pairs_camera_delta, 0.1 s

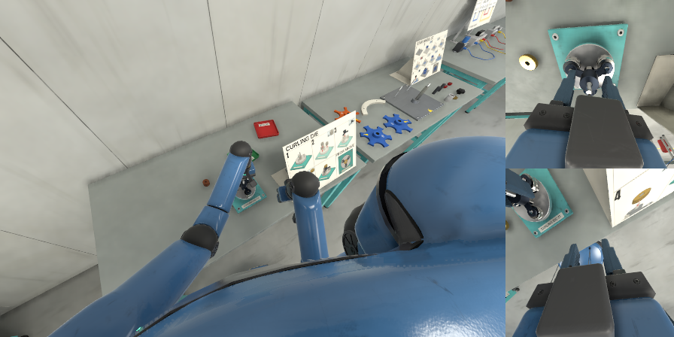R 129 111 725, -6 30 95, 98 -16 11, 44. L -41 66 840, 0 56 83, 95 -25 17, 51. Base. Camera 820, 0 -57 -83

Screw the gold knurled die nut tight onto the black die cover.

L: position x=+0 y=-10 z=-14 | base forward=+0 left=+0 turn_left=+0.0
